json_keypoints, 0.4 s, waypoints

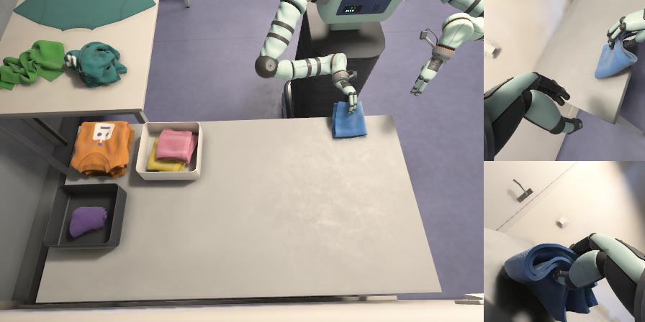R 467 -62 837, 73 8 -67, 67 7 74, 6, tips 13 30 103, 18 49 105, 4 50 104. L 449 143 942, 0 0 -100, -86 50 0, 36, tips 13 -15 105, 18 -64 105, 3 -63 105. Base. Camera 1113 -470 1797, -42 -1 -91, 3 100 -3
{"right": {"points": [378.8, -71.6, 917.5, 458.1, -62.7, 826.9, 475.8, -60.7, 846.4], "thumb": [13.3, 30.4, 103.3], "index": [17.9, 49.3, 104.6], "middle": [4.0, 49.5, 104.1]}, "left": {"points": [449.8, 143.8, 1061.7, 425.2, 157.6, 941.7, 473.8, 129.4, 941.7], "thumb": [12.9, -14.7, 104.8], "index": [17.7, -63.7, 105.5], "middle": [3.2, -63.2, 105.5]}, "base": [0.0, 0.0, 0.000]}

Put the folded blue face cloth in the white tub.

{"right": {"points": [485.8, -117.2, 1062.7, 519.2, -113.8, 947.0, 537.7, -111.7, 954.2], "thumb": [14.3, 46.3, 97.4], "index": [16.8, 39.5, 100.7], "middle": [4.0, 44.9, 102.8]}, "left": {"points": [449.7, 143.9, 1061.7, 425.0, 157.7, 941.8, 473.8, 129.4, 941.7], "thumb": [12.7, -14.2, 104.8], "index": [17.7, -64.4, 105.5], "middle": [3.2, -63.1, 105.5]}, "base": [-0.1, 0.0, 0.000]}
